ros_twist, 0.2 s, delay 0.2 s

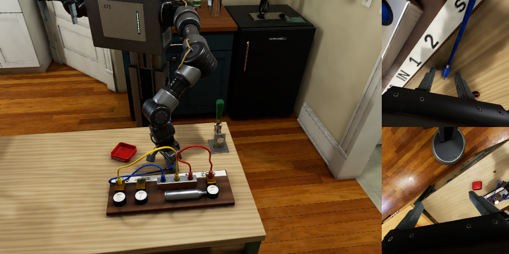R 362 -137 494, 0 0 -100, 0 100 0, 110. L 544 363 15, -14 11 -98, -60 -80 0, 46. Camera 1327 648 879, -75 -20 -62, -27 96 1

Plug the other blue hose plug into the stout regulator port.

right_twist: {linear: {x: 0.000, y: 0.000, z: 0.000}, angular: {x: 0.00, y: 0.00, z: 0.00}}
right_gripper: {position: 0.110}
left_twist: {linear: {x: 0.014, y: -0.010, z: 0.000}, angular: {x: 0.00, y: 0.00, z: -0.01}}
left_gripper: {position: 0.008}
